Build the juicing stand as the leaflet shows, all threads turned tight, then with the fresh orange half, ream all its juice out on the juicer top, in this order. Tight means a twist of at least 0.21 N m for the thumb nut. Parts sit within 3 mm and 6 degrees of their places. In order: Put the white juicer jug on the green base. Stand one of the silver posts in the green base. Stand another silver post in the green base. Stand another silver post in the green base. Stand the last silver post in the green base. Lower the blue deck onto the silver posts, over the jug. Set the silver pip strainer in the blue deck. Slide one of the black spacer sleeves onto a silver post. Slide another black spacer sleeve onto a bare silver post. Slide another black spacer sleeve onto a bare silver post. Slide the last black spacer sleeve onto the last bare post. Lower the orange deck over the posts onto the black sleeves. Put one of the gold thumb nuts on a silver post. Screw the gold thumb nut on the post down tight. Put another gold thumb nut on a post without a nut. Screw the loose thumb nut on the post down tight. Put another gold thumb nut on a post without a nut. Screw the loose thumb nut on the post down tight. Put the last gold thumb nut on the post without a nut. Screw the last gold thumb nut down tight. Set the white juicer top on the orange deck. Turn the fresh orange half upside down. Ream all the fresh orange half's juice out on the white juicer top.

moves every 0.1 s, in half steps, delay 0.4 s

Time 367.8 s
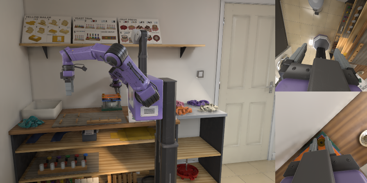C510 R446606804514594531591500459026e449540705 L400558545500600500482500598094e473503502

hold
R500498500500484500511
R498498499500470500500
R497498501500458500500
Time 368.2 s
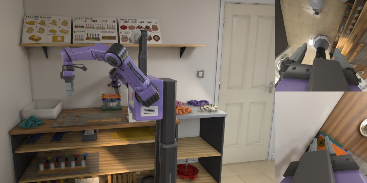C510 R446606804520594527582500442026e450543707 L400558545500600500482500598094e472503502

R497498501500456500500
R499498502500454500500
R500500500500454500500
R500500500500454500500e500480494
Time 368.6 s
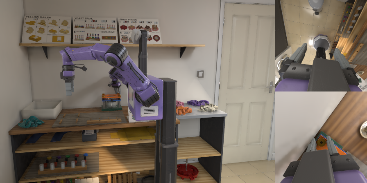C510 R446606804518594529585500448037e450542706 L400558545500600500482500598094e472503502

R498500499500456500500
R498500499500456500500
R498500499500456500500
R498500499500454500500
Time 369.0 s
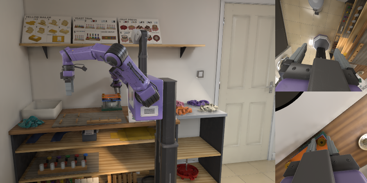C510 R446606804509594533596500474037e450537705 L400558545500600500482500598094e472503502

R500500500500454500500
R500500500500454500500
R500500500500456500500
R498500499500456500500
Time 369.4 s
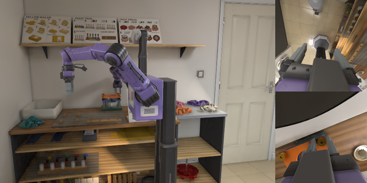C510 R445606804500594534600500501037e451534704 L400558545500600500482500598094e472503502

R498498499500456500500
R498498499500454500500
R499500497500454500500
R499500497499456502500
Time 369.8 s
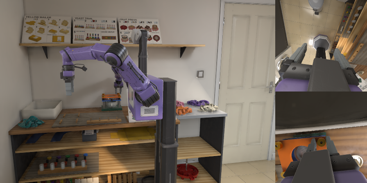C510 R445606804491594533596499529037e455531706 L400558545500600500482500598094e472503502

R499500497499456502500
R498500499500456500500
R498500499500458500500
R499500497500470500500
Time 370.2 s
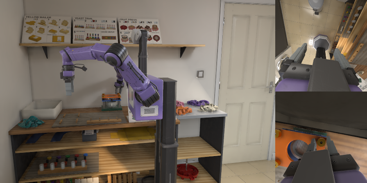C510 R445606804482594529584499554037e460530708 L400558545500600500482500598094e472503502

R501500498500488500483
R500498500500512500500
R502498501500530500500
R502498501500540500500
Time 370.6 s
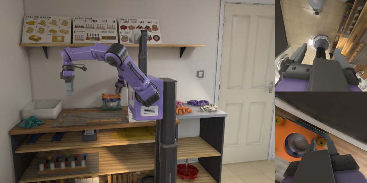C510 R444606804475594524569500573037e465531711 L400558545500600500482500598094e472503502

R502498501500544500500e466494482
R502498501500546500500
R502498501500546500500
R502498501500546500500
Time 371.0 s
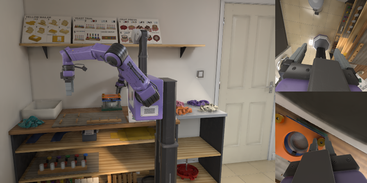C510 R444606804475594523568500574026e465531711 L400558545500600500482500598094e472503502

R502498501500546500500
R502498501500544500500
R502498501500544500500
R502498501500544500500
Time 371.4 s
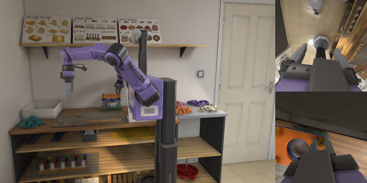C510 R445606804482594529585500552026e460530708 L400558545500600500482500598094e472502502

R502498501500546500500
R502498501500546500500
R503498499503546499500
R503498499503544499500
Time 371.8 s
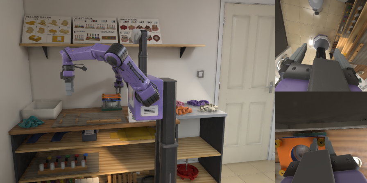C510 R445606804491594533596500527026e455531706 L400558545500600500482500598094e472502502

R503498499501544498500
R503498499500544500500
R503498499500544500500
R503498499500546500500
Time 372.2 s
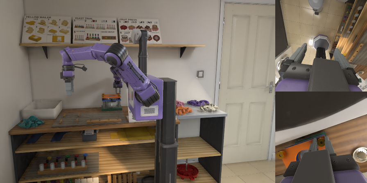C510 R445606804499594534600500502026e451534705 L400558545500600500482500598094e472502502

R503498499500546500500
R501498498500546500500
R501498498500542500500
R501498498502528501500
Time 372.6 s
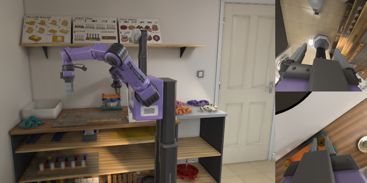C510 R446606804510594533596500472026e449537704 L400558545500600500482500598094e472502502

R501498498502514501500
hold
hold
R500498500
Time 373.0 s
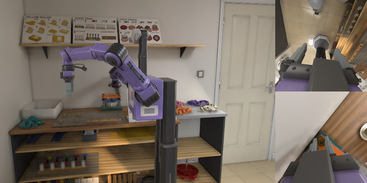C510 R446606804519594528584499446026e450542707 L400558545500600500482500598094e472502502

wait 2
R500498500500484500511
R497498501500470500500e490486487
R497498501500458500500
R498498499500456500500
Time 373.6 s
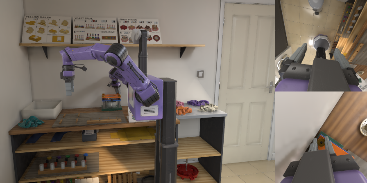C510 R446606804520594527581500441026e450543707 L400558545500600500482500598094e472502502

R498498499500454500500
R500500500500454500500
R500500500500454500500
R500500500500456500500
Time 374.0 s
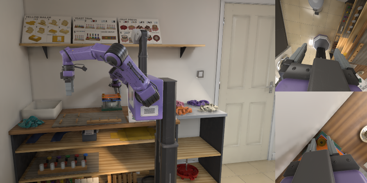C510 R446606804515594531590500457037e449541706 L400558545500600500482500598094e472503502

R498500499500456500500
R498500499500456500500
R498500499500454500500e514486503
R500500500500454500500
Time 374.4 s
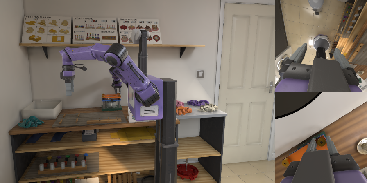C510 R446606804506594533599500484037e450536704 L400558545500600500482500598094e472503502

R500500500500454500500
R498500499500456500500
R498500499500456500500
R498498499500456500500
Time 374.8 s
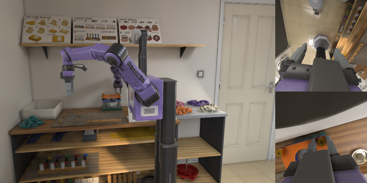C510 R445606804498594534600500508037e452532705 L400558545500600500482500598094e472503502

R498498499500454500500
R498500499500454500500
R498500499500454500500
R498500499500456500500
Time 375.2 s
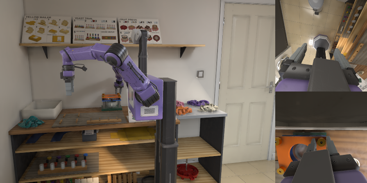C510 R445606804487594532592500538037e456530706 L400558545500600500482500598094e472503502

R499500497500456500500
R499500497499458502500
R499500497499470502500
R500500500500488500483
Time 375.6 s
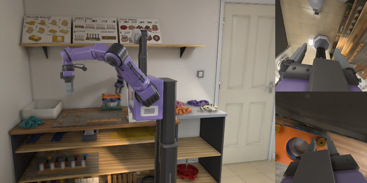C510 R444606804479594527578499563037e461530709 L400558545500600500482500598094e472503502

R502498501500512500500
R502498501500530500500
R502498501500542500500
R502498501500546500500
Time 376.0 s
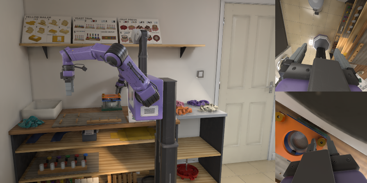C510 R444606804473594521562500579037e466531712 L400558545500600500482500598094e472503502

R502498501500546500500
R503498499500544500500
R503498499500544500500
R503498499500544500500
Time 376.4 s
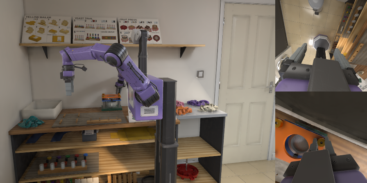C510 R444606804477594526575500567026e464530710 L400558545500600500482500598094e472503502

R503498499500546500500e465512486
R503498499500546500500
R503498499500546500500
R501498498500544500500
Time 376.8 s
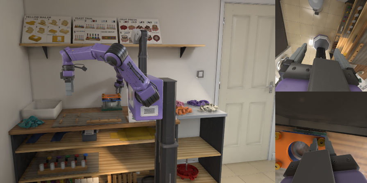C510 R445606804485594531590500544026e459529707 L400558545500600500482500598094e472503502

R503498499500544500500
R503498499500544500500
R503498499500546500500
R501498498500546500500
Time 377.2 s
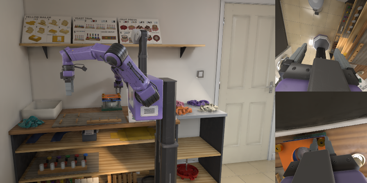C510 R445606804494594534599500516026e454532705 L400558545500600500482500598094e472503502

R501498498500546500500
R501498498500544500500
R501498498500544500500
R501498498501544498500
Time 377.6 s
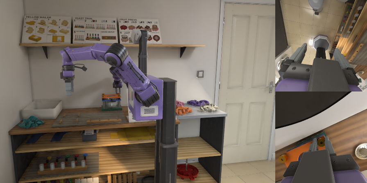C510 R445606804503594534600500492026e450535704 L400558545500600500482500598094e472503502

R501498498501546498500
R501498498500542500500
R501498498502530501500
R501498498
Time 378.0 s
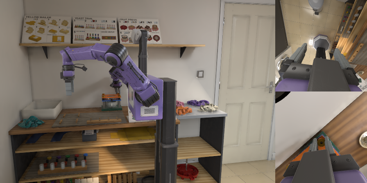C510 R446606804513594531592500462026e449539705 L400558545500600500482500598094e472503502

hold
hold
R500498500500484500511
R498498499500468500500
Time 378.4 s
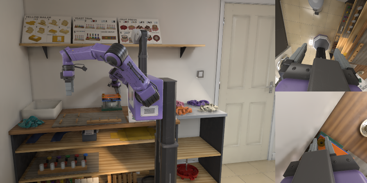C510 R446606804520594527581499442026e450543707 L400558545500600500482500598094e472503502

R498498499500458500500
R498500499500456500500
R497500501500456500500e496480490
R499500502500454500500
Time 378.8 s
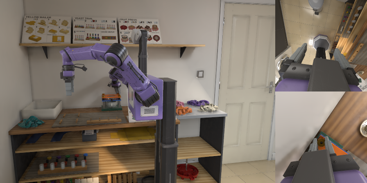C510 R446606804519594528584500445037e450543707 L400558545500600500482500598094e472503502

R499498502500454500500
R500500500500454500500
R498500499500456500500
R499500497500456500500
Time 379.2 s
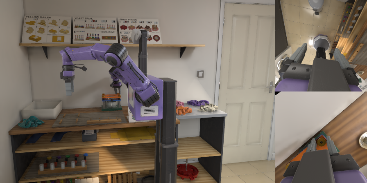C510 R445606804511594532595499470037e449538705 L400558545500600500482500598094e472503502

R498498499500456500500
R498500499500454500500
R498500499500454500500
R500500500500454500500
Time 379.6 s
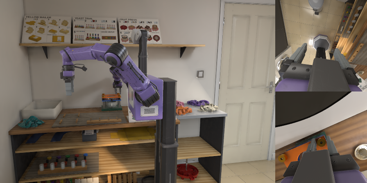C510 R445606804501594534600500497037e450534704 L400558545500600500482500598094e472503502

R500500500500456500500
R498500499500456500500
R498500499500456500500e523500512
R499500497500454500500
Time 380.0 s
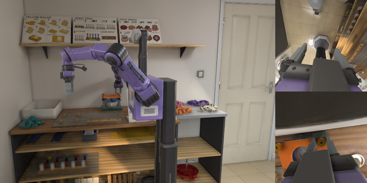C510 R445606804493594534598499522037e454531705 L400558545500600500482500598094e472503502

R499500497500454500500
R499498497500454500500
R498498499500456500500
R498500499500458500500
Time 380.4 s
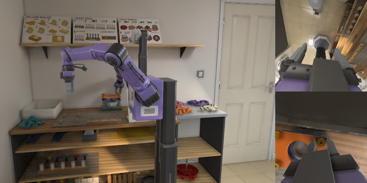C510 R445606804483594530586499551037e459530707 L400558545500600500482500598094e472503502

R498500499499472502500
R500500500500488500483
R502498501500512500500
R502498501500530500500
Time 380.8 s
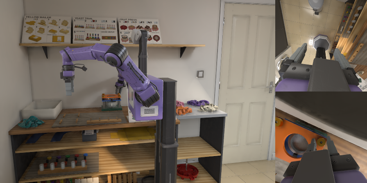C510 R445606804476594525571499570037e464530710 L400558545500600500482500598094e472503502

R502498501500542500500
R503498499500544500500
R503498499500546500500
R503498499500546500500
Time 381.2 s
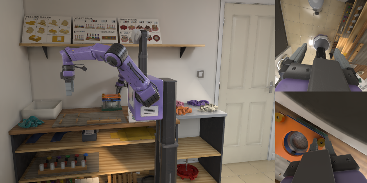C510 R444606804474594523565500576026e466531711 L400558545500600500482500598094e472503502

R503498499500546500500
R503498499500544500500
R503498499500544500500
R503498499500544500500
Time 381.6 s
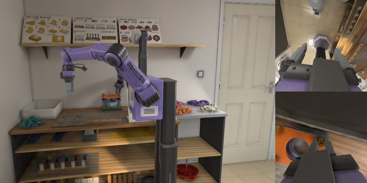C510 R445606804480594528581499558026e461530709 L400558545500600500482500598094e473503502

R503498499500546500500
R503498499500546500500e471518491
R503498499500546500500
R503498499500544500500
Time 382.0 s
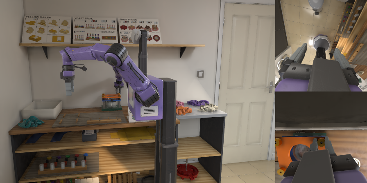C510 R445606804490594533595500530026e457530706 L400558545500600500482500598094e473503502

R501498498500544500500
R501498498500544500500
R501498498500546500500
R501498498500546500500
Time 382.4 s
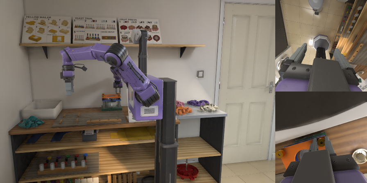C510 R445606804500594534600500502026e452533705 L400558545500600500482500598094e472503502

R501498498500544500500
R501498498500544500500
R501498498502544501500
R501498498502542501500
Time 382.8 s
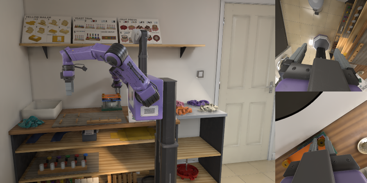C510 R446606804509594533597499475026e449537704 L400558545500600500482500598094e472503502

R501498498502530501500
hold
hold
hold
